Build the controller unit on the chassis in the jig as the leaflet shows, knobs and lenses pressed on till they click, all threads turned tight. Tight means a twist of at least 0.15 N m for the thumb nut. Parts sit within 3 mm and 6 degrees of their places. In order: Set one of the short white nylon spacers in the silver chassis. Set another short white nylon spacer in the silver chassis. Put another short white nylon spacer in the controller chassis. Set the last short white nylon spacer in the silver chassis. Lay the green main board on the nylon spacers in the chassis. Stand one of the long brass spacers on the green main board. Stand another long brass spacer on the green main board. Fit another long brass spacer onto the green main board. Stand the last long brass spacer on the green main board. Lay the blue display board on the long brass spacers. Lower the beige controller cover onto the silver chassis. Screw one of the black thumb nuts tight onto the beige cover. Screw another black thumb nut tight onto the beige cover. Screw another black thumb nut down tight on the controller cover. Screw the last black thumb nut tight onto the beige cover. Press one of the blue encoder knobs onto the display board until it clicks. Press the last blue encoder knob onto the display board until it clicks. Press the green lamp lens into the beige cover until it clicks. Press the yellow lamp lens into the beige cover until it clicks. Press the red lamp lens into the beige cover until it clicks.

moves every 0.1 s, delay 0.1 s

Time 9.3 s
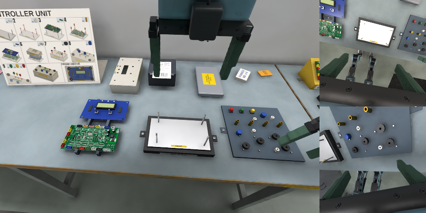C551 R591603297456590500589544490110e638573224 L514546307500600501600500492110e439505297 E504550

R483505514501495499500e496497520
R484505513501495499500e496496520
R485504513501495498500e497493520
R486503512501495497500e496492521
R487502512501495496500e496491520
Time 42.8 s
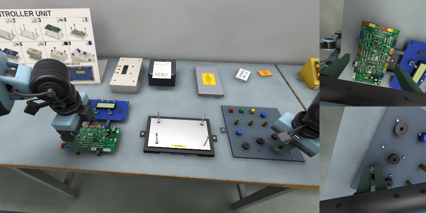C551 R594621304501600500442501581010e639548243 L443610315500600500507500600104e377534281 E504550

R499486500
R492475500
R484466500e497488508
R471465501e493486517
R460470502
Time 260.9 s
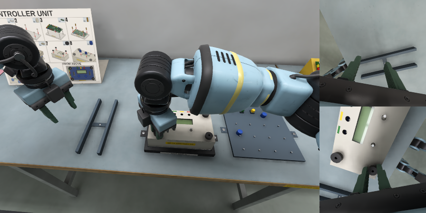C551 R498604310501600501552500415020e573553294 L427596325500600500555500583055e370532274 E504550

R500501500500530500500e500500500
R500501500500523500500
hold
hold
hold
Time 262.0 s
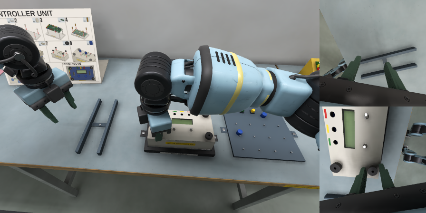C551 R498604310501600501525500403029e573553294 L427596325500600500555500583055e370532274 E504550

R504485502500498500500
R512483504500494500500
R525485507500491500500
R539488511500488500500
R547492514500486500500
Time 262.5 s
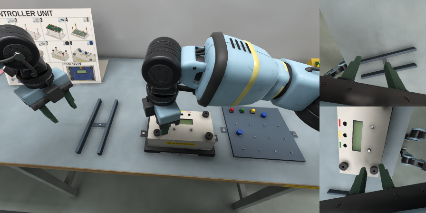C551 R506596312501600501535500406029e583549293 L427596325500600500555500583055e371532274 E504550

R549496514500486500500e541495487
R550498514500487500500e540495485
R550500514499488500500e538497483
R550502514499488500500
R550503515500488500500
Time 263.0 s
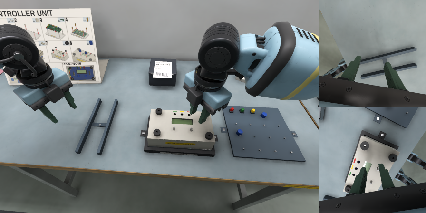C551 R530595319500600500555500417029e600547286 L427596325500600500555500583055e370532274 E504550

R550504515500488499500
R550505514500488499500
R550506514500488500500
R549507514500488500500e521499482
R549509514500488500500e518497484
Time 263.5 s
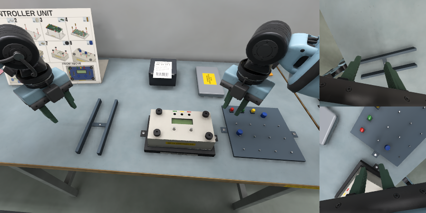C551 R558597327500600500573500432029e616549275 L427596325500600500555500583055e370532274 E504550

R549510514500488500500
R548511514500488500500
R548513514500487499500
R545516513500486499500
R539518511501487500500
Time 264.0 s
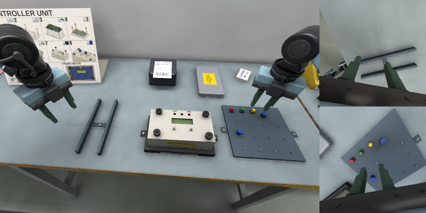C551 R586603335500600499587499450029e624549267 L427596325500600500555500583055e370532274 E504550

R529519508501490500500
R516516505500494499500
R505510502
R501504501
hold
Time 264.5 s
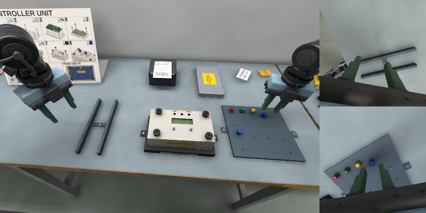C551 R599611338501600499593499465029e625552266 L427596325500600500555500583055e370532273 E504550

hold
hold
R499506500
R498512500501500501500
R498516500
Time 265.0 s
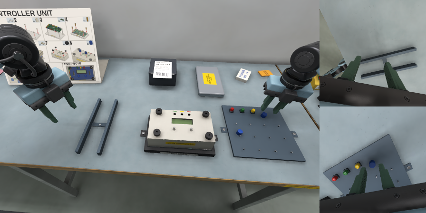C551 R598613338501600499593499464029e625553266 L427596325500600500555500583055e370532274 E504550

R500516500e498504502
R500512500e498502502
R500506500e499500502
hold
hold
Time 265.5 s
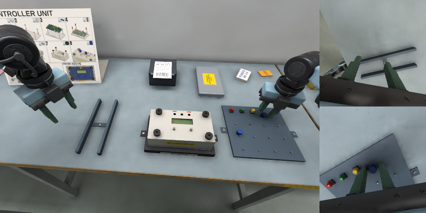C551 R598620338500600500593500465029e624555266 L427596325500600500555500583055e370532274 E504550

hold
R500500500500500500471
hold
hold
hold
R500496500
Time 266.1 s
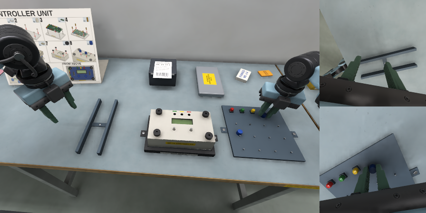C551 R598620338500600500593500464017e624555266 L427596325500600500555500583055e370532274 E504550

R500491500
R496482499500499500500
R489472497500498500500
R479467494500496500500
R467468491500494500500
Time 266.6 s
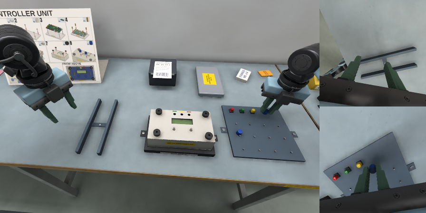C551 R596612338500600500594500466017e625552266 L427596325500600500555500583055e370532274 E504550

R458474489499494500500
R454479488499494500500e491491511
R453484487500494500500
R453486486500494500500
R452489486500494500500
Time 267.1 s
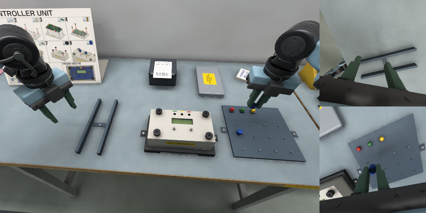C551 R574598332501600500597499477017e621547270 L427596325500600500555500583055e370532274 E504550

R452491486500494500500
R451492486500494501500e478496518
R451494487499494501500e475495519
R451496486499494500500e473497519
R451498486500494500500
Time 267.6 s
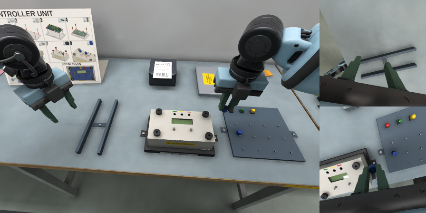C551 R547593324501600500599499488017e610546280 L427596325500600500555500583055e370532274 E504550

R451498487500493500500
R451501486500493500500
R453504486500493500500
R458507488500493500500e468502512
R469510492500495501500e477502508
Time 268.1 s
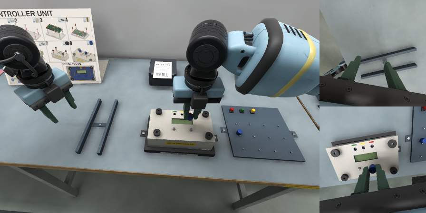C551 R517594316501600500600499503017e588547291 L427596325500600500555500583055e371532274 E504550

R484512496
R495509498
hold
R500501500
hold
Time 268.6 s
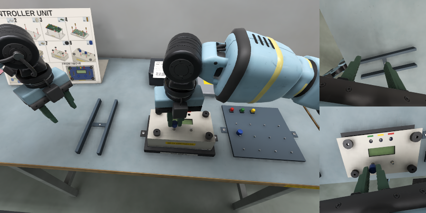C551 R511597314501600500600499506017e585548292 L427596325500600500555500583055e370532274 E504550

hold
R500503500
R500505500
R500506500
R500506500
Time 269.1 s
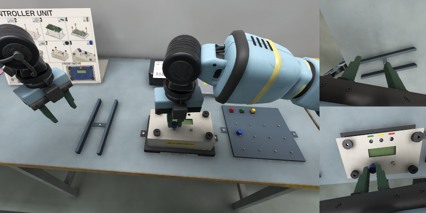C551 R511599314501600500600499506017e585549292 L427596325500600500555500583055e370532274 E504550

R500506500
R500505500
R500504500
hold
hold
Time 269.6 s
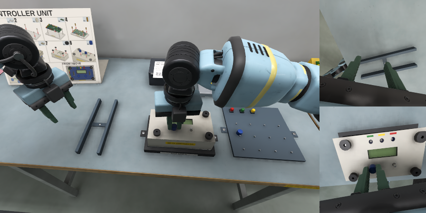C551 R511602314501600500600499506017e585550292 L427596325500600500555500583055e370532274 E504550

R500503500
R500506500
R500508500
R500512500
R500514500
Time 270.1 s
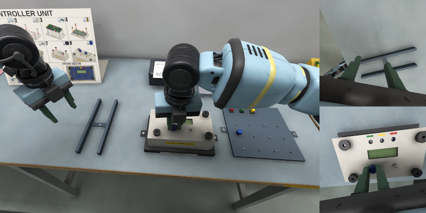C551 R511602314500600501600500505017e585551292 L427596325500600500555500583055e370532274 E504550

R500516500
R500516500
hold
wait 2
R500509500
R500505500
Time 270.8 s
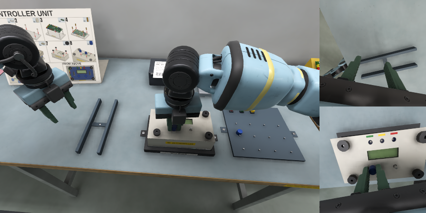C551 R511604314500600501600500505017e585552292 L427596325500600500555500583055e370532274 E504550

R499502500
R499499500
R499498500
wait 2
R499498500500500500510
R499498500500500500509
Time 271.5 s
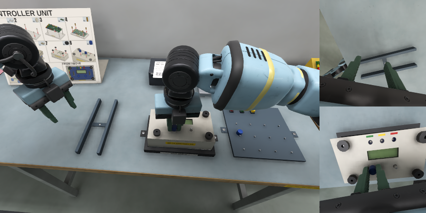C551 R511603314501600500600499505017e585552292 L427596325500600500555500583055e370532273 E504550

R500498500
hold
R501497500
R500492500
R507487501
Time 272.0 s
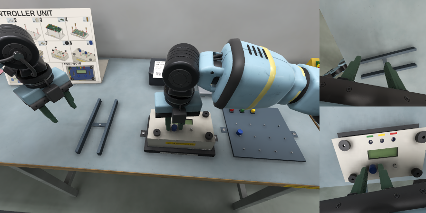C551 R511602314501600500600499505026e585551292 L427596325500600500555500583055e370532274 E504550

R519484502500499500500
R533486503
R544491505500499500500e536492486
R549498505e539495482
R551502505499499500500e539499479
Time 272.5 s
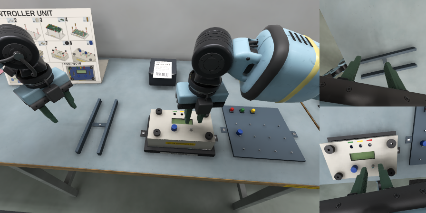C551 R527595316500600501600499507026e596547288 L427596325500600500555500583055e370532274 E504550

R551506505
R551508506500499499500
R549512506500499499500
R548515505500499500500
R544520504500499500503
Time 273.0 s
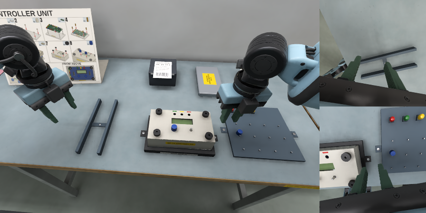C551 R555600319501600500600499509026e616549275 L427596325500600500555500583055e370532274 E504550

R536524504e517505482
R525524503
R512517502
R504511501
R500505500
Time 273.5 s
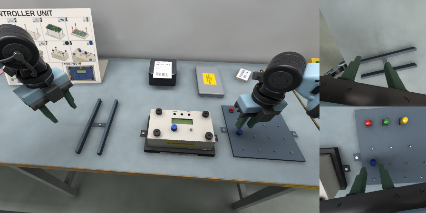C551 R569611320501600500600499509029e624552266 L427596325500600500555500583055e370532274 E504550

R499501500500499500500
hold
hold
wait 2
R501506500
R501512499
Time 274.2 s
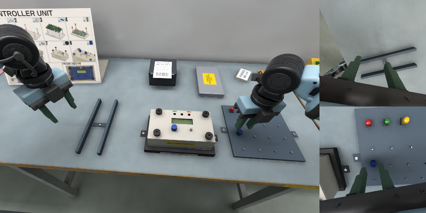C551 R569612320501600500599499510029e624553266 L427596325500600500555500583055e370532274 E504550

R501516499500501500500
R501517500
R500513500
R500506500
R500502500
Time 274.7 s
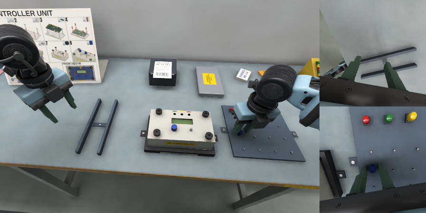C551 R569619320500600500600500509029e624556266 L427596325500600500555500583055e370532274 E504550

hold
R500500500500500500471
hold
hold
hold
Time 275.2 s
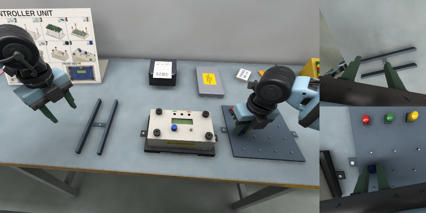C551 R569620320501600500600500509017e624556266 L427596325500600500555500583055e370532274 E504550

R500499500
R500494500
R499486499
R494474499
R486465498
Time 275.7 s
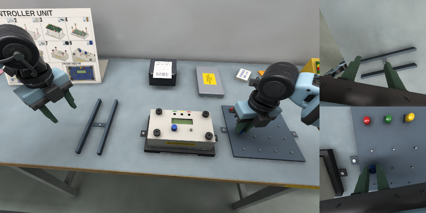C551 R569615320501600500600499509017e624555266 L427596325500600500555500583055e370532274 E504550

R473463496e490483514
R462468494
R456473493
R452479493
R450485493
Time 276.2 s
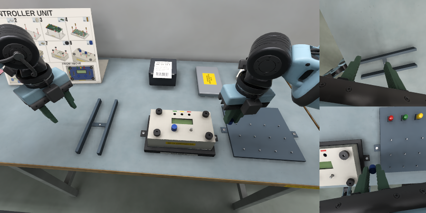C551 R550597317501600500600499509017e617548274 L427596325500600500555500583055e370532274 E504550

R449490493e466494524
R452497493
R459503493
R474509495
R488510498
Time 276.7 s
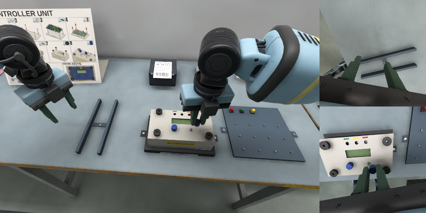C551 R525595313501600500600499509017e599547287 L427596325500600500555500583055e371532274 E504550

R497507500
hold
hold
hold
R500502500
R500505500
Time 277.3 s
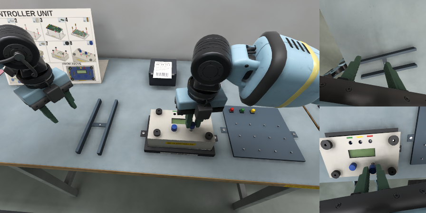C551 R524598313501600500600499509017e597549288 L427596325500600500555500583055e370532274 E504550

R500506500
R500506500
R500507500
R500506500
hold
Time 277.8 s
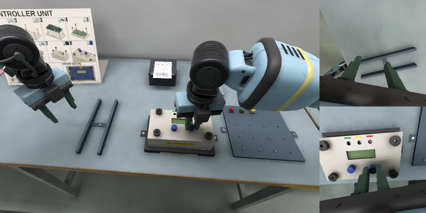C551 R524601313501600500600499509017e597551288 L427596325500600500555500583055e370532274 E504550

R500501500
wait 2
R500503500
R500506500
R500508500
R500511500
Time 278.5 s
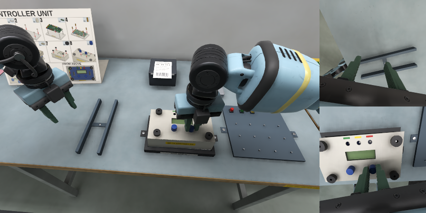C551 R524602313501600500600499509017e597551288 L427596325500600500555500583055e370532274 E504550

R500514500
R500516500
R500516500
hold
hold
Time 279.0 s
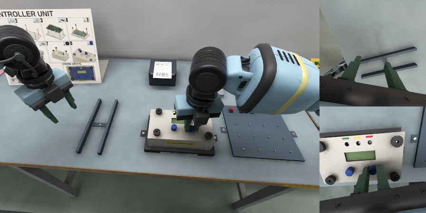C551 R524604314501600501600499509018e597552288 L427596325500600500555500583055e370532274 E504550

hold
R500509500
R500505500
R500501500
R500498500
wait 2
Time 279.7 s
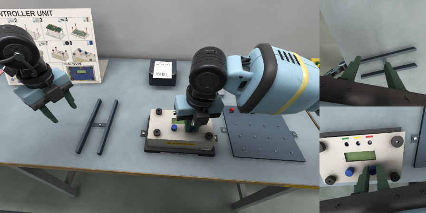C551 R524604313501600500600499509017e597552287 L427596325500600500555500583055e370532274 E504550

R500498500500500500510
R500498500500500500509
hold
hold
R500497500
R500491500e500491501
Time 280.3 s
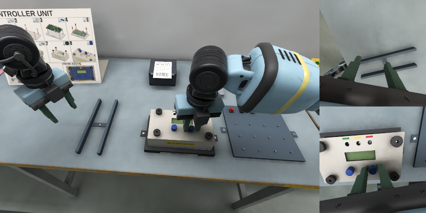C551 R524603313501600500600499509026e597552287 L427596325500600500555500583055e370532274 E504550

R501488500500499500500
R503490501500496500500
R508492504500491500500
R514492508500487500500
R519494510500484500500
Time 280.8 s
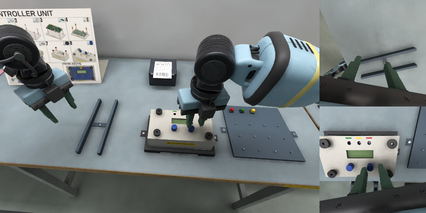C551 R526598315501600500598499519026e598548287 L427596325500600500555500583055e370532274 E504550

R522496512500482499500
R525498514500482499500
R527500515500482500500
R527501515500482500500
R528502516500481500500
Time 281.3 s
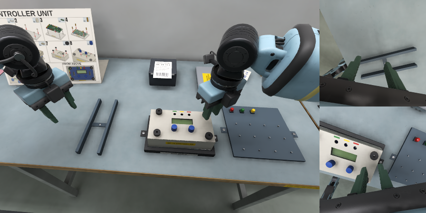C551 R540596322501600500586499551026e605547283 L427596325500600500555500583055e370532274 E504550

R528503516500481500500
R529505516500481500500
R529505516500482500497e510498493
R529506516500482499500e509498493
R528506516500482499500e508499494
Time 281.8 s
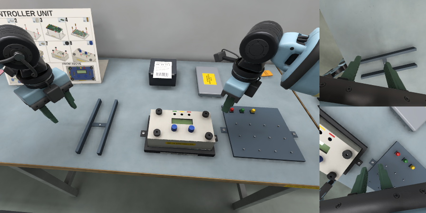C551 R556598331501600500563500578023e612547279 L427596325500600500555500583055e370532274 E504550

R528508515500481500500
R528509515500481500500
R527509515501482500500
R526512514500482500500
R524513513500481500500
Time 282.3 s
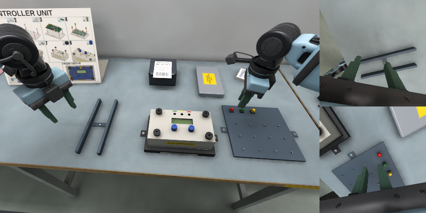C551 R571603339501600500532500595023e615548276 L427596325500600500555500583055e370532274 E504550

R519513511500483500500
R515513508501486499500
R509512505501490499500
R505511503500495500500
R502508502500498500500
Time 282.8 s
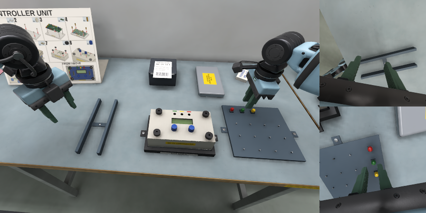C551 R580610344501600500506500600023e616551275 L427596325500600500555500583055e370532274 E504550

R501504501
hold
hold
R499505500
R499511500
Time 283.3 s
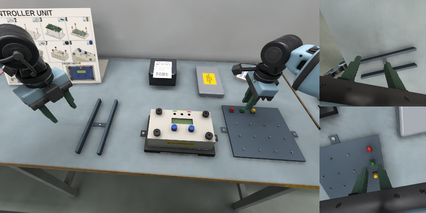C551 R580611344501600500506500600023e615552275 L427596325500600500555500583055e370532274 E504550

R499515500
R500514500e498504501
R500510500e499501500
R500505500
hold
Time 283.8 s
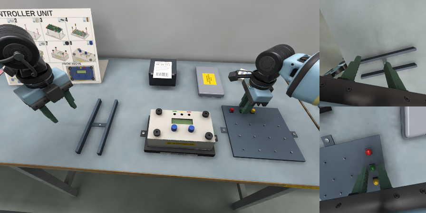C551 R580618344501600500506500600023e615554276 L427596325500600500555500583055e370532274 E504550

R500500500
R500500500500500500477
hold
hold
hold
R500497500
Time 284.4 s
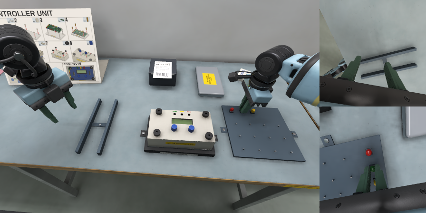C551 R580619344501600500506500600011e615555276 L427596325500600500555500583055e370532274 E504550

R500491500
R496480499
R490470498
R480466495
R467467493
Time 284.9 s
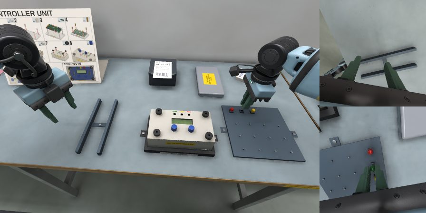C551 R578611344501600500506500600013e615551276 L427596325500600500555500583055e370532274 E504550

R458474491e487487511
R453480489e483489513
R451484489e480493514
R450489489e477496515
R450492488e474497516
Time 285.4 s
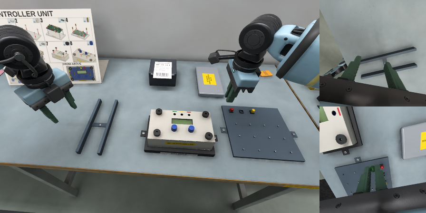C551 R555597339502600500506500600011e607546282 L427596325500600500555500583055e371532274 E504550

R450495488500501500500e473498515
R449498488e471499514
R450500489e467500514
R451504489e467502512
R456509490e468506510
